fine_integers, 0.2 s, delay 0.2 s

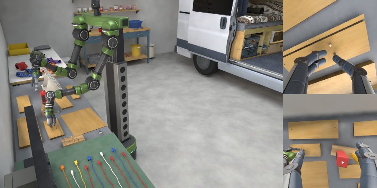R 604 -152 290, 29 1 -96, -20 -98 -7, 126, tips 0 -75 146, 12 74 147, -12 74 147. L 629 118 50, 3 2 -100, 69 72 4, 15, tips 0 16 144, 12 -17 147, -12 -17 147. Base. Camera 1192 1698 1045, -63 -64 -43, -71 71 -1
60354,-15228,28999,-30501,3304,-4545,12610,0,-7528,14551,1151,7424,14674,-1151,7386,14666,62924,11757,4994,11665,28941,510,1546,0,1573,14438,1152,-1668,14702,-1151,-1698,14660,0,0,0

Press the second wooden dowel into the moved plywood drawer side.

60794,-15209,28761,-30517,3306,-4474,12607,0,-7468,14591,1152,7416,14681,-1152,7321,14649,62818,11637,2553,11846,29072,18,3547,0,3570,15035,1151,-1682,14698,-1152,-1710,14655,3,-2,-4
